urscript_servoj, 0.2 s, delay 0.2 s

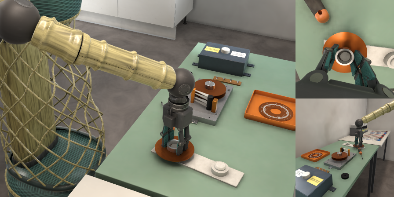R joints 84 52 70 88 -93 -64 145, 779 -373 864, 0 0 -100, 96 -29 0, 47. Torso joints 808. Camera 1088 -1362 1701, -32 78 -54, 92 40 3
servoj([1.4584, 0.9043, 1.2161, 1.5372, -1.6290, -1.1255, 2.5274])
rq_move(149)
set_torso([0.808])

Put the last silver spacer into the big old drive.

servoj([1.5044, 0.9000, 1.2092, 1.5752, -1.6147, -1.1577, 2.5433])
rq_move(168)
